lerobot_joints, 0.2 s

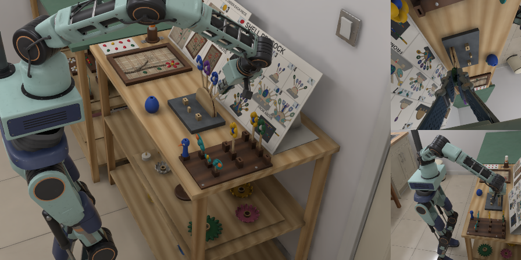R joints 49 58 34 78 7 67 -118, 553 -108 166, 1 63 -78, -100 1 0, 8. Torso joints 430. Base. Camera -171 -1305 1066, 37 70 -61, 89 -45 2
{"j1.pos": 49.3, "j2.pos": 58.0, "j3.pos": 34.5, "j4.pos": 78.2, "j5.pos": 6.9, "j6.pos": 66.8, "j7.pos": -118.1, "grip.pos": 6, "t1.pos": 429.6, "forward.pos": 0.0, "left.pos": 0.0, "turn_left.pos": 0.0}

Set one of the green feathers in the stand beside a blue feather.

{"j1.pos": 48.9, "j2.pos": 58.5, "j3.pos": 34.4, "j4.pos": 78.8, "j5.pos": 6.9, "j6.pos": 65.7, "j7.pos": -118.1, "grip.pos": 0, "t1.pos": 429.5, "forward.pos": 0.0, "left.pos": 0.0, "turn_left.pos": 0.0}
